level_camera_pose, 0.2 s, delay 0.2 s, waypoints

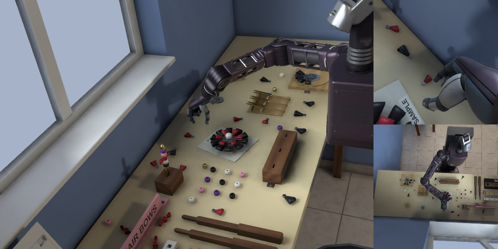R -76 942 1420, 4 100 -1, -95 4 31, 24, tips 12 14 105, 12 64 105, 5 37 62, -8 34 55, -18 33 50. Base. Camera 1021, -7 55 83, 99 13 0
R481736605504600499405504531024t500500500i500500500m500500500r500500500l500500500 B500500500

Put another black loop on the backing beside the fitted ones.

R461740593503600499405503531024i500500501r500500499 B500499500
